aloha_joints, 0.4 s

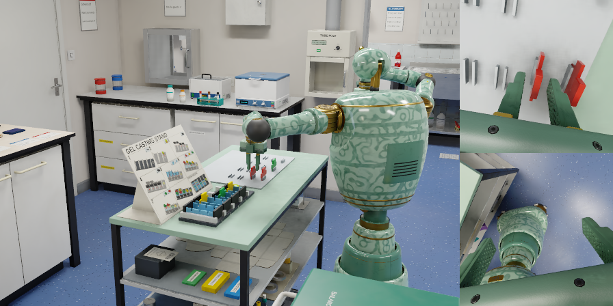R joints 119 51 -89 115 -113 124 -156, 409 -216 237, 0 0 -100, 0 -100 0, 110. L joints 103 102 -103 129 116 -101 13, 300 445 59, 1 -1 -100, -72 -69 0, 29. Torso joints 328. Base. Camera -1635 1361 741, 89 -37 -28, -38 -92 0
[1.796, 1.774, -1.802, 2.245, 2.023, -1.769, 0.223, 0.26, 2.069, 0.882, -1.557, 2.014, -1.977, 2.159, -2.730, 1.00, 0.328, 0.000, 0.000, 0.000]

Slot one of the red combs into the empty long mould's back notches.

[1.797, 1.776, -1.786, 2.246, 2.042, -1.788, 0.230, 0.00, 2.069, 0.882, -1.557, 2.014, -1.977, 2.159, -2.730, 1.00, 0.328, 0.000, 0.000, 0.000]
